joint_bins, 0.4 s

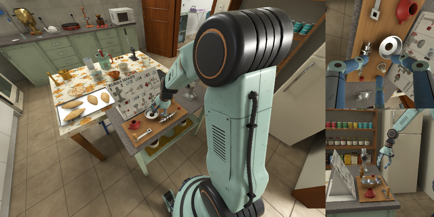R joints 7 15 118 17 22 -22, 483 -39 178, 32 5 -95, 95 0 32, 55, tips 0 -36 147, 31 18 147, -31 18 147. Torso joints 282. Base. Camera 42 173 731, 59 -31 -75, -47 -88 0

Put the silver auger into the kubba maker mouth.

139 158 116 127 127 67 100 128 128 128 128 128 128 128 128 128 128 128 128 128
